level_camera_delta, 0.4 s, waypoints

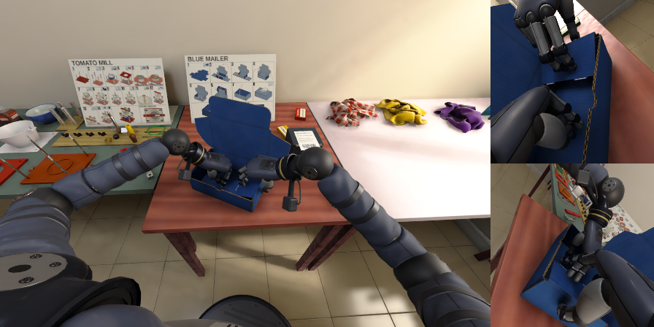R 24 453 336, -14 97 22, -91 -21 37, 46, tips 15 14 124, 24 75 125, 7 75 125, -10 40 66, -22 39 60. L -80 508 386, 1 100 1, -98 1 -20, 0, tips 15 -50 118, 24 -43 123, 6 -35 120, -10 -42 60, -22 -41 55. Base. Camera 523, 0 73 69, 100 0 0

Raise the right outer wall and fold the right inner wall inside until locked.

R502517498507504475498t500499500i500501500m500492500r500499499l500500500 L498513498499500501500t494505501i506491503m494486508r500500500l500500500 B500500500
